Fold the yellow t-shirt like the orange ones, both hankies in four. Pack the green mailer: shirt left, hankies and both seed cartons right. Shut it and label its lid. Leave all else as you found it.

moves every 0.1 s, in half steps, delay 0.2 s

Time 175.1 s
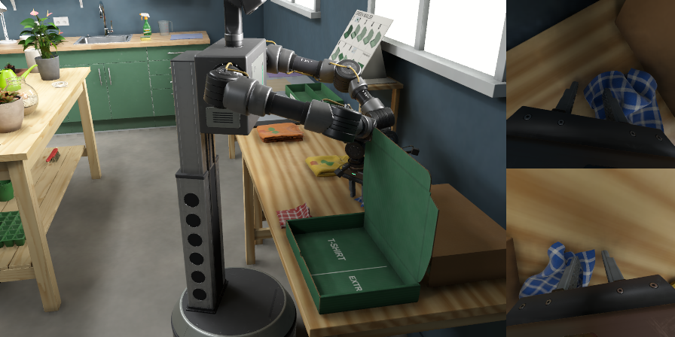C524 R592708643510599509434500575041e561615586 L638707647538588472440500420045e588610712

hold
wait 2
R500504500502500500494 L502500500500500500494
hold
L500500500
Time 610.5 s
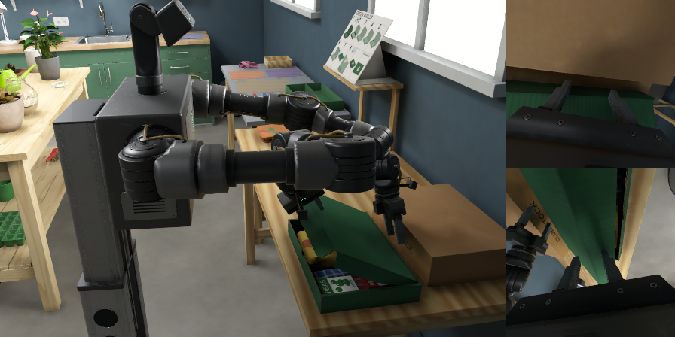C524 R536664540539578549414550487040e541590456 L599693549520595477510474404070e532607590

R488526497 L502518496
R488524499 L502518498
R490526499e500518504 L500520500
R492528499 L500520500
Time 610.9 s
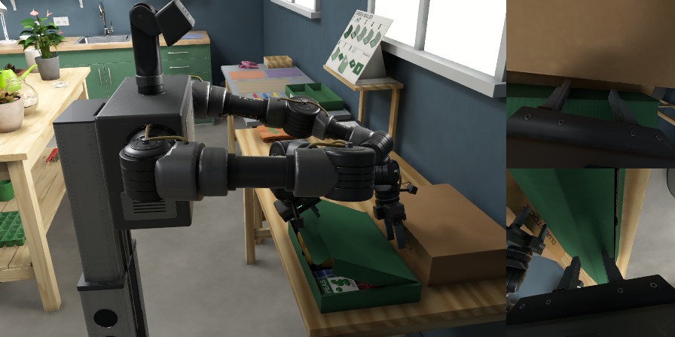C524 R534670540539578549414550487040e541597457 L600697548520595477510474404070e531610586

R494528500 L500518500
R494526498 L500518500
R496516498 L494514498
L490506497
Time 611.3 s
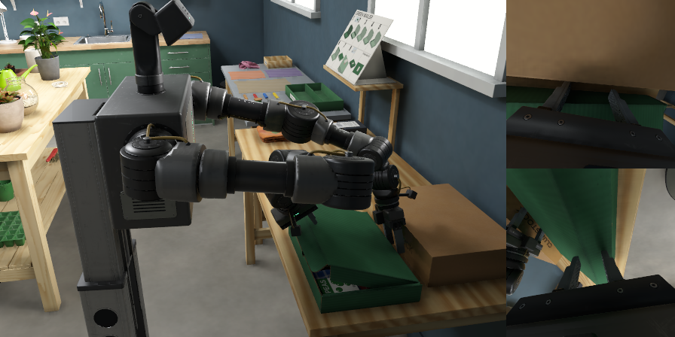C524 R532676540539578549414550487040e541601457 L600701548520595476510474404070e531613584

L492500499
R502500502 L494500500500500500500
hold
hold
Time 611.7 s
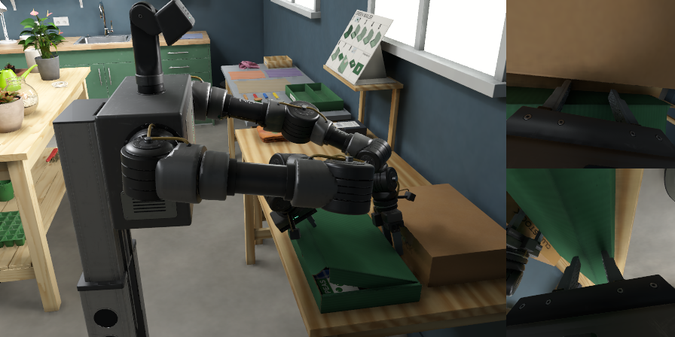C524 R532677539538579548414550487040e541602456 L599702548520595477509474404070e531613586

hold
hold
R502502502
R502504502
R504508502
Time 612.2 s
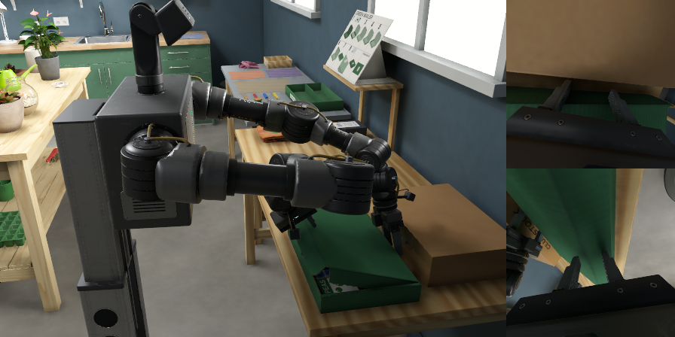C524 R532677539538579548414550487040e541603456 L599702548520595477509474404070e531613586

R506512502
R506514502
R508512503
R510510503
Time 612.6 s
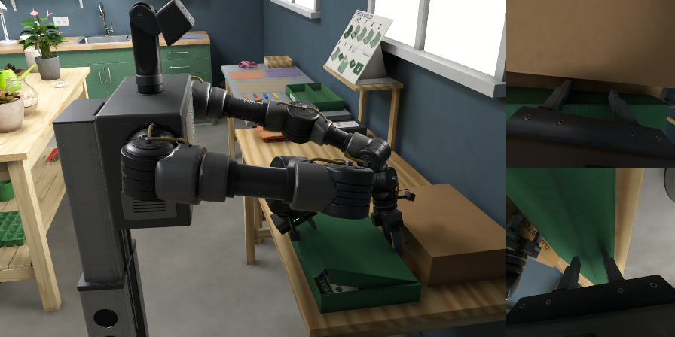C524 R532679539538579548414550487040e541604456 L599702548520595477509474404070e531613586

R510510503
R512512503
R514510503
R516510503
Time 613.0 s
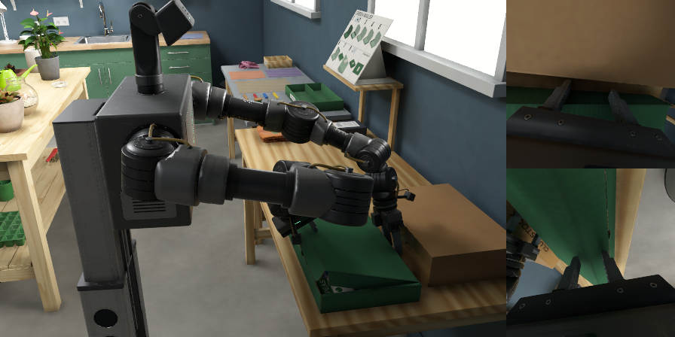C524 R533682540538579549414549487040e540608454 L599701548521595477509474404070e531613586

R516508503
R514506503
R514506501
hold
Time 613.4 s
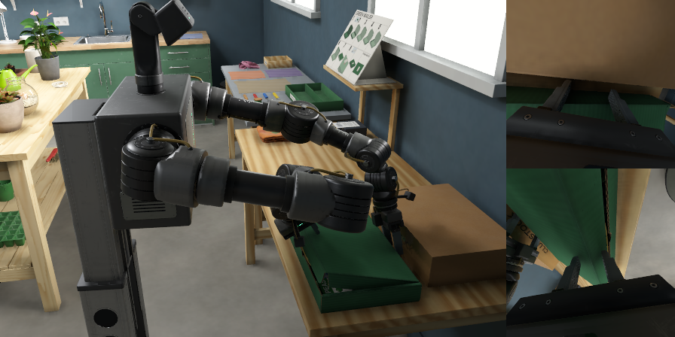C524 R535683540538579549414549487041e539610453 L599701548521595477510474404070e531613586

hold
hold
hold
hold
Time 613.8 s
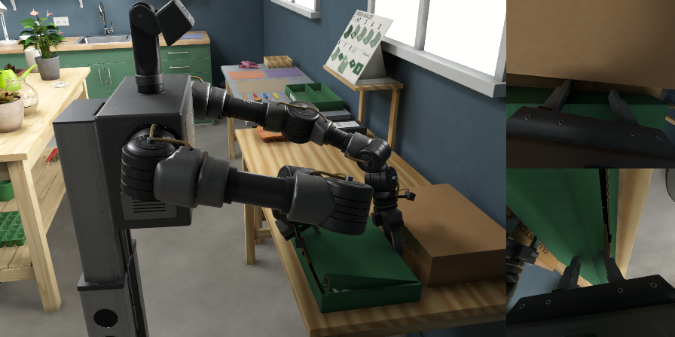C524 R535684540538579549414549487041e539610452 L599701548521595477510474404070e531613586

R510500501
R512500501
R514500501
R514500501
R514500501
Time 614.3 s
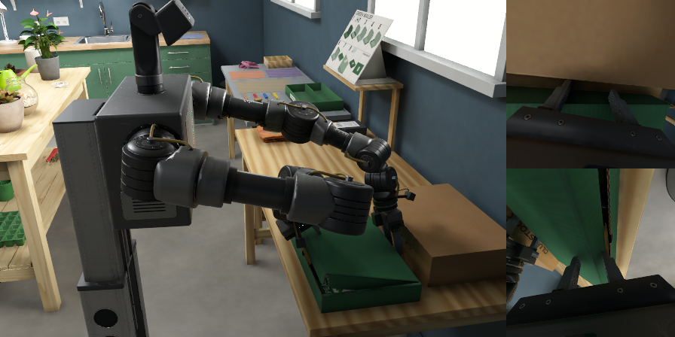C524 R536684540537579549414549487041e539611452 L599701548521595477510474404070e531613586

R514500501
hold
hold
hold
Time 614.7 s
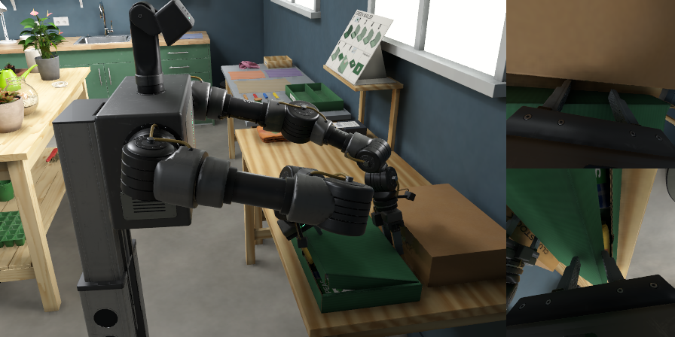C524 R536684540537579549414549487041e539611451 L599701548521595477510474404070e531613586

R510502501
R510504501
R510508501
R508512501
R506514500
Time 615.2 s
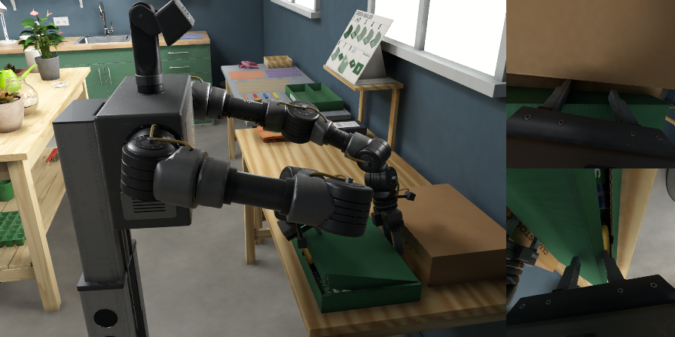C524 R536684540537579549414549487041e539611451 L599701548521595477510474404070e531613586

R506514500500502496504
R504512500
R500512500500500498512
R498510500
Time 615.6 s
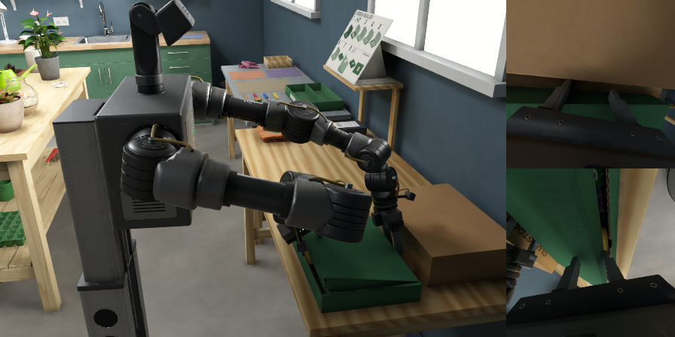C524 R536687540538579548414550487045e538614451 L599701548521595477510474404070e531613586

R494508500500502498507
R492506497
R488506499500500500509
R490508499 L500500500
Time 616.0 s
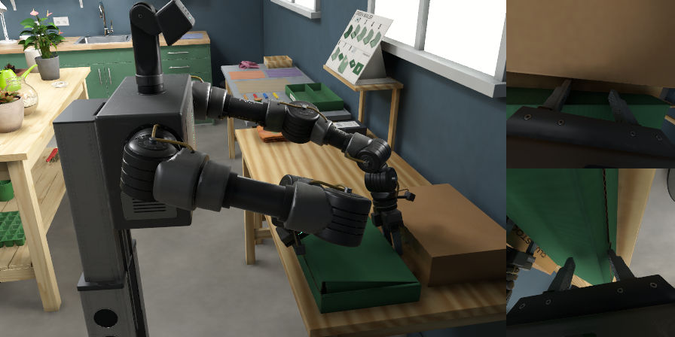C524 R535689540539579548414550487061e538616451 L598702548520595477509474404070e531613586

R490508499
R492510499e500506502 L500500500
R494512500e498508500
R498514500e496512498
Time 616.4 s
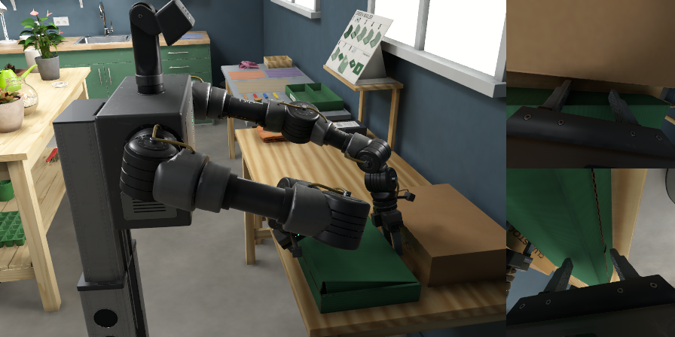C524 R533691540538579548414550487070e538618451 L598702547520595477510474404070e531613586

R498514500e496514496
R498516498e496512496
R498516498500500500500
R500514500
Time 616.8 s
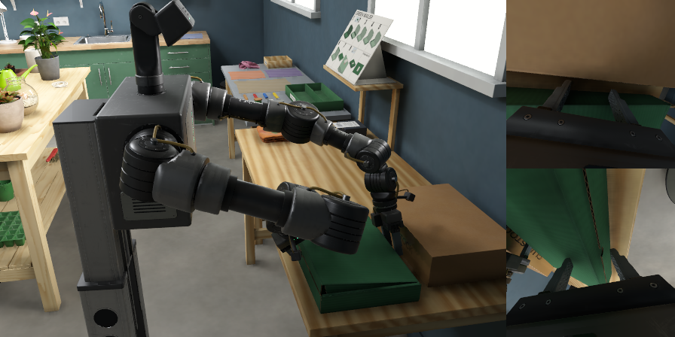C524 R533693540539578548414550487070e537620451 L598702548520595477510474404070e531613586

R500514500
R500514500
R500516500
R500512500
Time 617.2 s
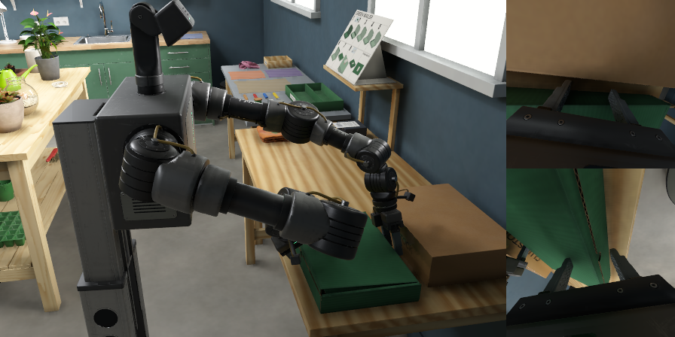C524 R533696540539578549415550487070e536622450 L598702548520595477510474404070e531613586

R500510498
hold
hold
hold
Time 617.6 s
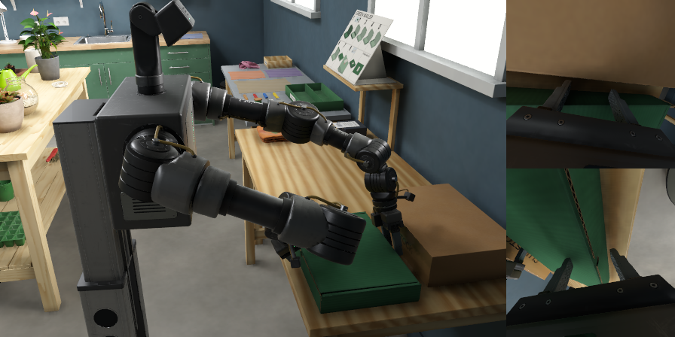C524 R532698540539578549415550487070e535625449 L598702548520595477510474404070e531613586

R500504500
hold
R500504500
R500504500
hold
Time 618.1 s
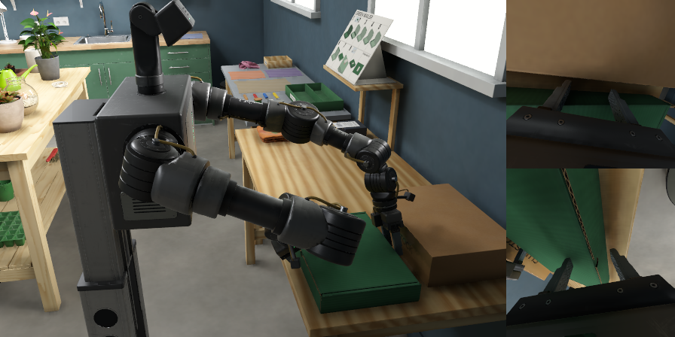C524 R532699540539578549415550487070e535625449 L598702548520595477510474404070e531613586

hold
hold
R500492500 L500492502
R498482500 L502482504
R498470500 L501468508
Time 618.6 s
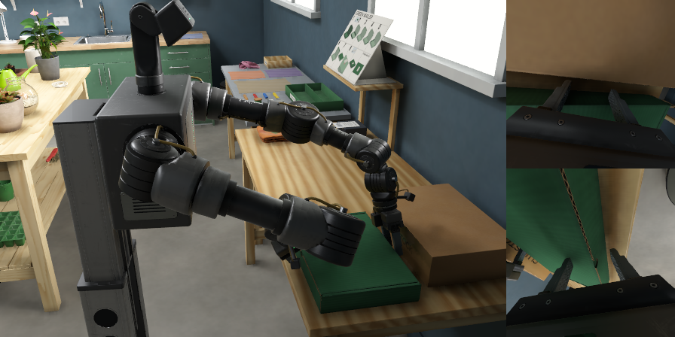C524 R532699540539578548414550487070e535625449 L598702548520595477510474404070e531613586

R498462500 L501460510500500500497
R504452496498500498500 L499448516
R515448491498502494496e515444515 L493442518
R529450484497502490500 L486440523500500500495
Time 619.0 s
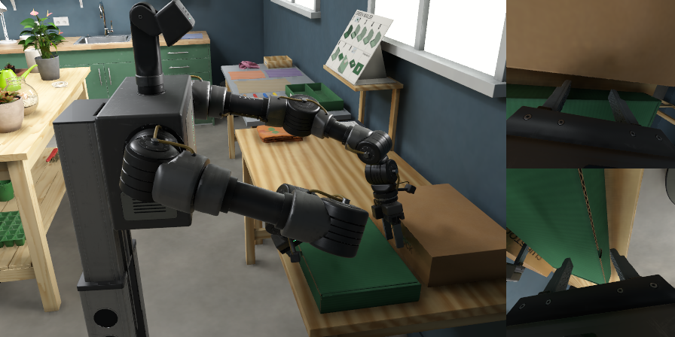C524 R533691539539578548415551487070e537619451 L599693550520595477510474404067e532608592

R542454479497502486494 L478442525500500502490
R546460475495504484500 L474444526
R548460473495504482497 L474446524500500500494
R550460473495502482500 L470448528
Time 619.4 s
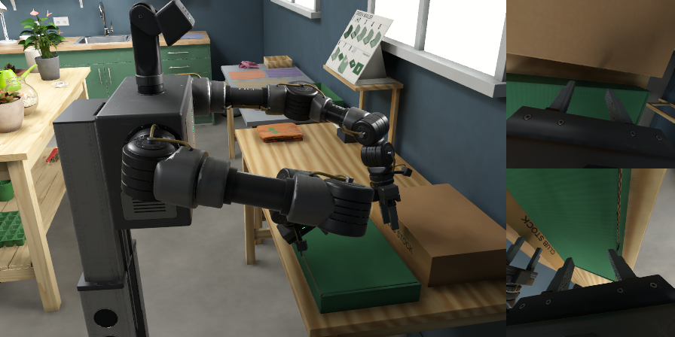C524 R539683536546576546419557487064e539611451 L595683554520595477510475404057e532601601

R550462471495502482496 L468452530500500500492
R552466467495504482500 L464460534500500500500e484470559
R553470463495504482497 L459466537502500496492
R551474461495504480500 L455476541504500496500
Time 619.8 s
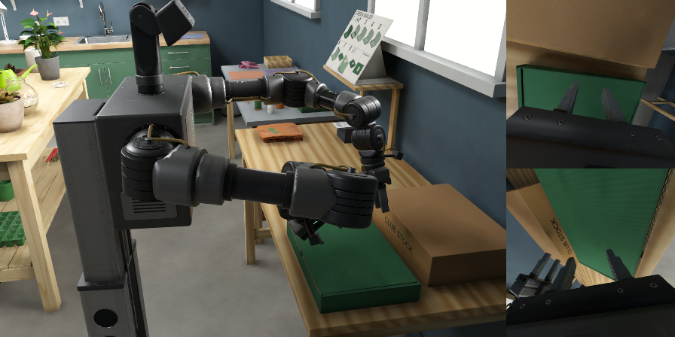C524 R550674529557570542427567487057e540603445 L588671561521595477510475404043e529593617

R549476461495504480497e493492459 L453480541504500496492
R549478461497504480500e487494453 L453484541502500494500
R549478459495504480496e487498451 L451486543502500494492
R547478459495504482500 L451486541502498494500
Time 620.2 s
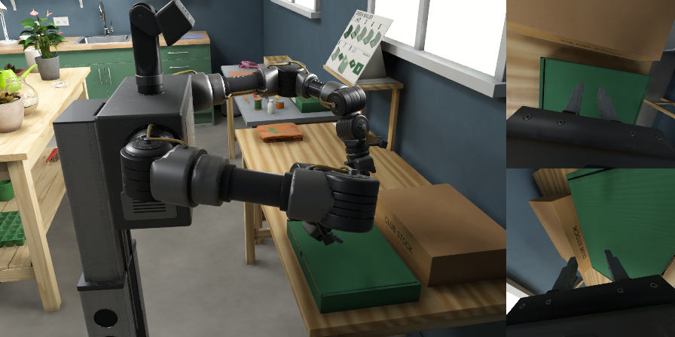C524 R561669521568563539437577486051e538601436 L579667569525595480509477403027e524590630

R547478461495504482497 L451484541504498496492
R547478461495504480500 L451484541504500496500
R545478461497502482500 L453486541502500494497
R540480467497502484500 L459490537502500494500
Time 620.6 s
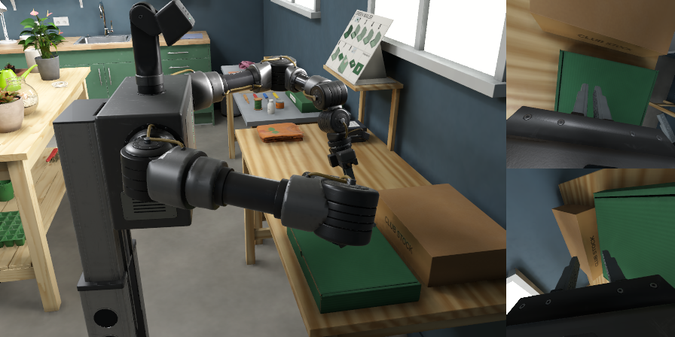C524 R571664513577554534448584485044e535602426 L569664578529594482509479403011e518588641

R534482472497502486497 L466490532
R525486480499502488500 L474492522502500498500
R519490485499502492500 L481494517
R509494493
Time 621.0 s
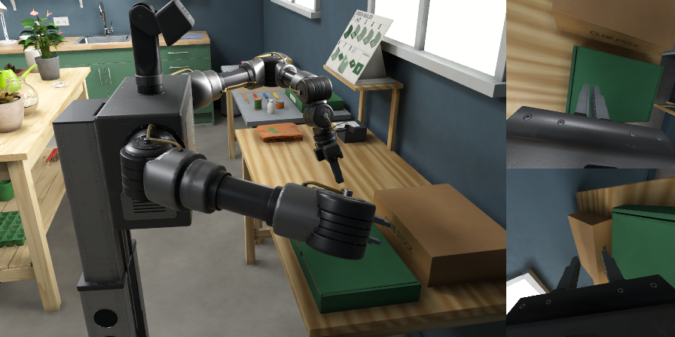C524 R578661507582547532456588484041e531602419 L561661585533593483508480402006e512587649

R502498498500500498500 L496500502500500500504
R500500500 L500500500500500500504
L500500500500500500497
hold
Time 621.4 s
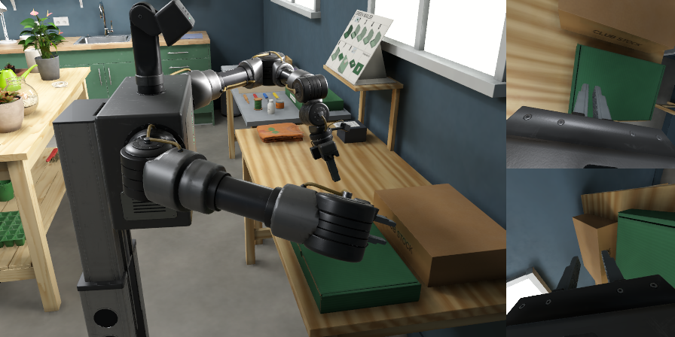C524 R579660506583545531458589484041e531602418 L560661586533593484508480402010e511587650

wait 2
B500500502
B500500507
B500500515
B500500523
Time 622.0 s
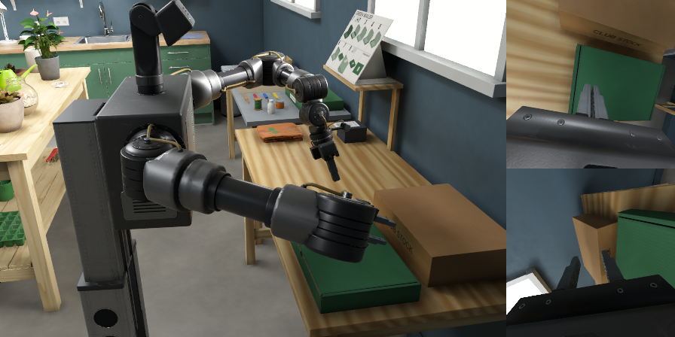C524 R580660506583545532458589484041e532602419 L560661586533593484509480402003e510587651

R500498504 L500500504 B500500531
B500500539
R499500504 B500500545
L498500502 B500500552
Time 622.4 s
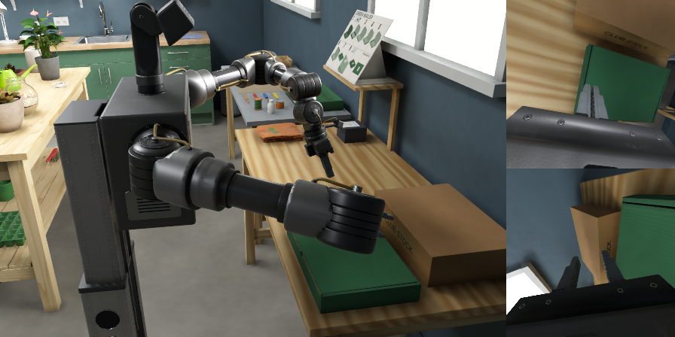C524 R581660519580545538459589480041e541602429 L555661597534593487516480403003e498587658

B500500558
L498500501500498500500 B500500563
R498498501500498500500 B500500568
B500500571
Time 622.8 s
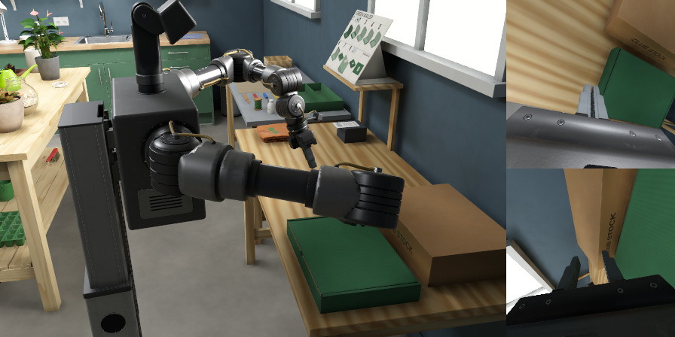C524 R579660545573545551463589474041e556602452 L541661617536593493532480408003e473587669

R500500500 B500500576
R500500500 B500500579
L497498501 B500500581
B500500582
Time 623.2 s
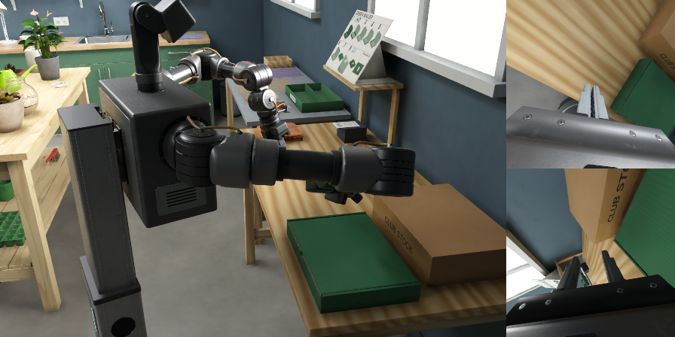C524 R571660579559545567470589466041e569602483 L517661641537593501553480417003e439587677

B500500582
B500500582
B500500581
L500500500 B500500579
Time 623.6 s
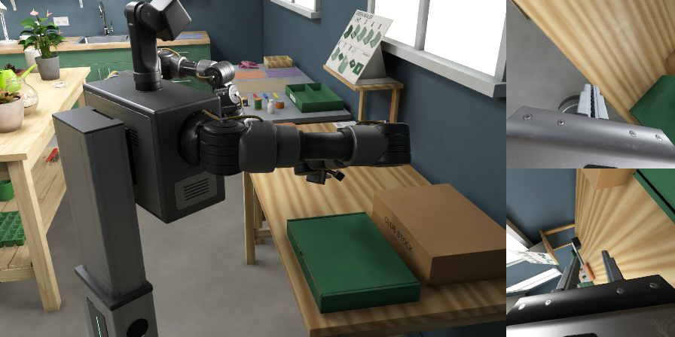C524 R553660614541545579479589460041e575602520 L485661660535593510572480433003e401587675

B500500576
B500500573
B500500568
B500500564
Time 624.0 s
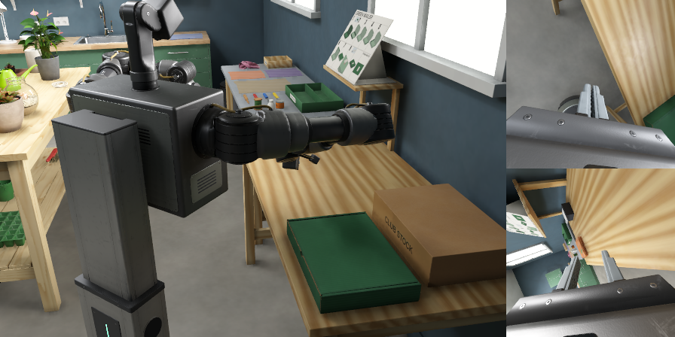C524 R528660642521545587490589456041e571602556 L451661671532593518586480452003e366587666

B500500559
L502500499 B500500552
B500500546
B500500539
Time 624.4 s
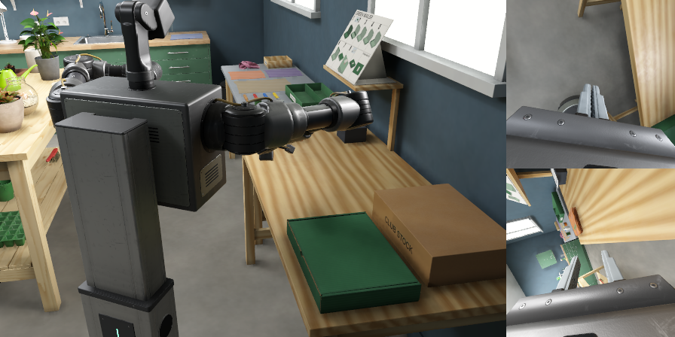C524 R503660659504545589498589455041e563602582 L422661673528593524593480469003e341587652

B500500532
R503500497 L504498499 B500500524
Re500494500 B500500516
R504500499500502500500 L504500499500502500500 B500500509
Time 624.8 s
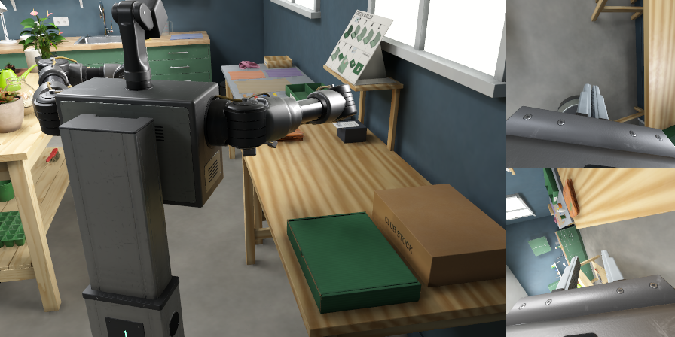C524 R487660667494545589503589455041e557602596 L405661672525593527596480480003e329587643

B502500503
B508500500
B516500499
B525500499
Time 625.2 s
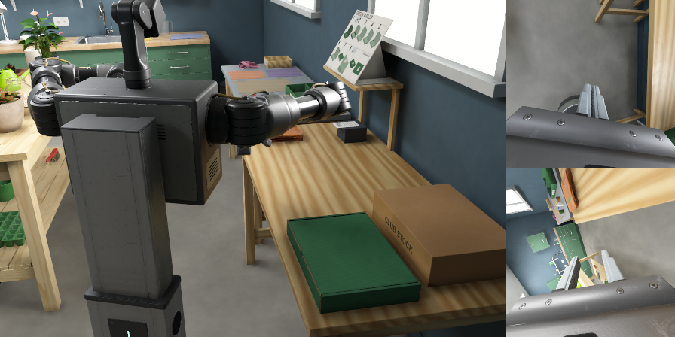C524 R485660669492545589504589455041e556601600 L402661672525593527596480482003e327587643

R501504506 B534500500
L501502506 B541500500
B548500500
B554500501
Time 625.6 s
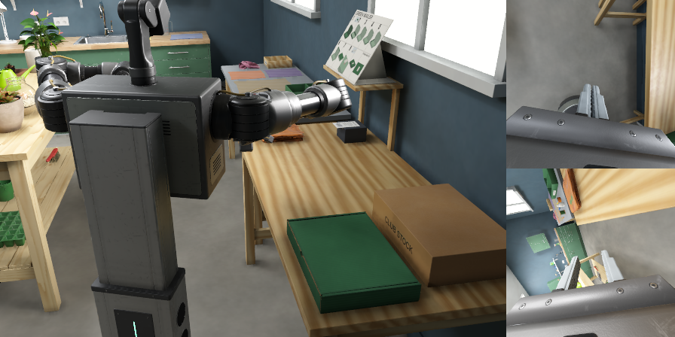C524 R487660681492545589504589455041e559601613 L405661684525593527596480482003e330587657

B559500501
B563500501
B567500501
B567500501
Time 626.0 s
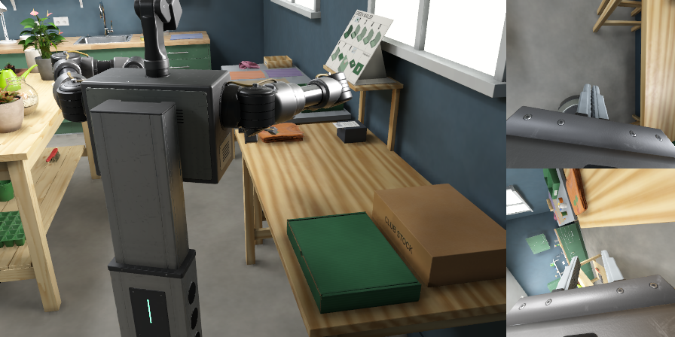C524 R492660705492545589504589455041e564601639 L410661708525593527596480482003e335587682

B568500501
B567500501
B567500501
B564500501
